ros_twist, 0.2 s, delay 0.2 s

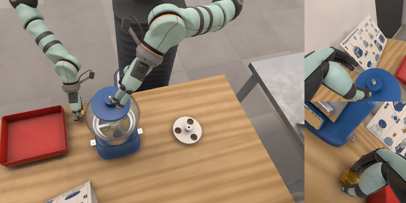R 436 -330 21, 0 0 -100, 100 -4 0, 29, tips 13 19 105, 18 60 105, 3 60 105. L 560 -166 354, -15 -43 -89, -95 33 0, 52, tips 13 -7 105, 18 -72 105, 4 -72 105. Camera 862 -159 825, -48 14 -86, 15 99 8

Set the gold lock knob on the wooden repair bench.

right_twist: {linear: {x: 0.000, y: 0.000, z: 0.000}, angular: {x: 0.00, y: 0.00, z: 0.00}}
right_gripper: {position: 0.013}
right_thumb: {thumb_x: 0.000, thumb_y: 0.000, thumb_z: 0.000}
right_index: {index_x: 0.000, index_y: 0.000, index_z: 0.000}
right_middle: {middle_x: 0.000, middle_y: 0.000, middle_z: 0.000}
left_twist: {linear: {x: 0.000, y: 0.000, z: 0.000}, angular: {x: 0.00, y: 0.00, z: 0.00}}
left_gripper: {position: 0.052}
left_thumb: {thumb_x: 0.000, thumb_y: 0.000, thumb_z: 0.000}
left_index: {index_x: 0.000, index_y: 0.000, index_z: 0.000}
left_middle: {middle_x: 0.000, middle_y: 0.000, middle_z: 0.000}
